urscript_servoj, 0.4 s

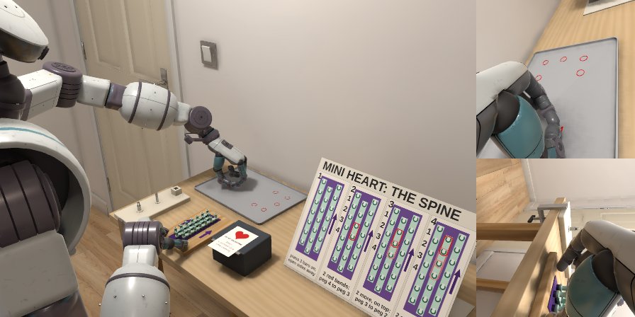R joints 25 14 -50 127 13 -54 -62, 463 191 29, 76 20 -62, -20 98 7, 43, tips 13 15 151, 21 103 153, 8 55 93. L joints 101 57 -103 78 122 -38 -46, 774 358 19, -7 -8 -99, -67 74 -2, 0, tips 24 -48 133, 28 -63 135, 9 -55 85. Torso joints 475. Camera 20 -893 832, 48 76 -44, 83 -55 -5
servoj([0.4422, 0.2486, -0.8797, 2.2140, 0.2188, -0.9342, -1.0887]) # right
rq_move(162) # right
set_thumb([0.013, 0.015, 0.151]) # right
set_index([0.021, 0.103, 0.153]) # right
set_middle([0.008, 0.055, 0.093]) # right
servoj([1.7707, 1.0012, -1.7910, 1.3644, 2.1329, -0.6690, -0.7987]) # left
rq_move(255) # left
set_thumb([0.024, -0.048, 0.133]) # left
set_index([0.028, -0.063, 0.135]) # left
set_middle([0.009, -0.055, 0.085]) # left
set_torso([0.475])

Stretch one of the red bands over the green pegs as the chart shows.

servoj([0.4486, 0.2477, -0.8823, 2.1904, 0.2280, -0.9457, -1.0892]) # right
rq_move(194) # right
set_thumb([0.025, 0.019, 0.152]) # right
set_index([0.026, 0.097, 0.153]) # right
set_middle([0.009, 0.055, 0.093]) # right
servoj([1.7659, 0.9905, -1.7895, 1.3494, 2.1344, -0.6750, -0.8000]) # left
rq_move(251) # left
set_thumb([0.024, -0.040, 0.133]) # left
set_index([0.026, -0.076, 0.135]) # left
set_middle([0.008, -0.055, 0.091]) # left
set_torso([0.474])
